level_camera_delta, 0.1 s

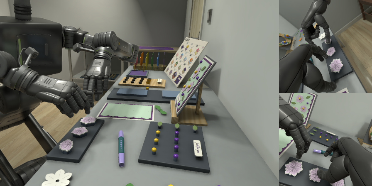R -166 236 515, 35 89 29, 93 -30 -20, 24, tips 15 20 125, 15 74 126, 6 44 74, -10 40 66, -21 39 60. L -147 241 625, -1 99 -13, 9 13 99, 66, tips 15 -6 125, 24 -87 125, 6 -87 126, -10 -40 66, -22 -39 59. Base. Camera 325, 1 32 95, 100 -3 0

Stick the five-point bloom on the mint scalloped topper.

R502500501500500500500t500500500i500500500m500500500r500500500l500500500 L502501501500500500499t500499500i500500500m500500500r500500500l500500500 B500500500
